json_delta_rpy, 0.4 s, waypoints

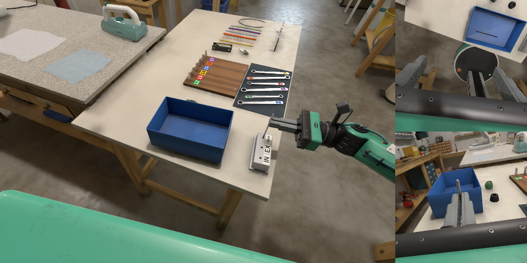R 541 -118 927, 7 100 0, 100 -7 0, 3. L 510 290 1256, 0 0 -100, 0 -100 0, 110. Camera 128 17 1358, 60 14 -79, 22 -97 0

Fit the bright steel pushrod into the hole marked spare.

{"right": {"position": {"x": 0.1, "y": -0.5, "z": -11.3}, "grip": 0.00}, "left": {"position": {"x": -0.1, "y": 0.1, "z": 0.0}, "rotation": {"roll": 0.0, "pitch": -0.1, "yaw": 0.0}}}
